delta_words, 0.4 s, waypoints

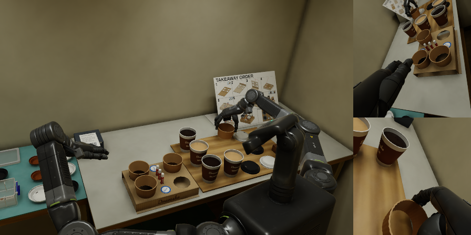R 317 844 1331, 0 100 0, -97 0 23, 78, tips 15 1 125, 24 95 126, 6 94 126, -10 42 56, -22 42 51. L -258 713 799, 0 100 0, -53 0 -85, 30, tips 56 -104 75, 26 -143 96, 4 -153 102, -18 -145 97, -40 -123 85. Base. Camera 933, 4 51 86, 100 -7 0

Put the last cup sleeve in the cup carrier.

R left 1 up 5 cw 1 close 15t500510500i500495501m500494500r500501499l501499501 L right 0 close 1t500500500i500500500m500500500l501500500 B499500500
